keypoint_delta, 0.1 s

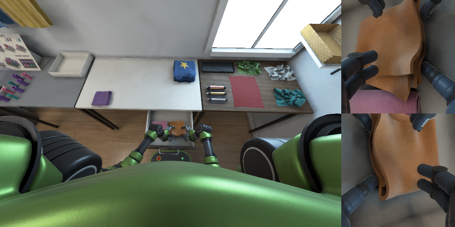R 109 946 249, -53 73 43, 1 -50 86, 54, tips 0 -37 145, 12 34 147, -12 34 147. L 17 947 249, 53 74 42, -1 50 -87, 56, tips 0 37 145, 12 -36 146, -12 -35 147. Base. Head 0 66. Camera 1640, 0 91 41, 100 0 0

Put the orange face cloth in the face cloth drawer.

R500498496500502495500499503t500500500i500501500m500501500 L500498496500498503500503495t500500500i500500500m500499500 B500500500
